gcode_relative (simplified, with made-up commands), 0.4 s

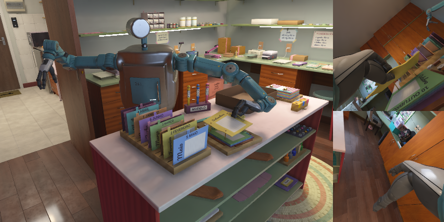R 432 -477 1049, 0 0 -100, 100 0 0, 96, tips 15 -12 123, 21 106 124, 4 106 125. L 456 540 912, 52 -65 -56, -35 43 -83, 0, tips 16 -39 124, 21 -53 126, 4 -52 125. Base. Camera 1562 395 1385, -91 -17 -38, -17 99 -3

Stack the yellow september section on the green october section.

T2 G91 G1 X0.8 Y-2.1 Z-37.7 A7.9 B7.1 C0.4 S0.0
